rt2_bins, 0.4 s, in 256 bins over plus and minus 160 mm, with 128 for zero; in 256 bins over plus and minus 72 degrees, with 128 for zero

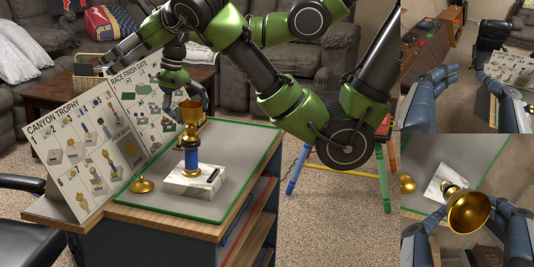R 686 -134 1049, -32 -28 -91, -67 -61 42, 65, tips 0 -42 145, 12 41 146, -12 40 147. L 649 320 1329, 81 14 -57, 17 -98 0, 32, tips 0 25 146, 12 -24 147, -12 -24 147. Base. Camera 132 1164 1614, 34 -84 -41, -93 -37 -1

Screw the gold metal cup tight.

0 128 128 128 128 128 140 110 128 116 129 128 138 128 128 138 129 128 128 128 128 128 128 191 128 128 128 128 128 128 128 128 128 128 128 128
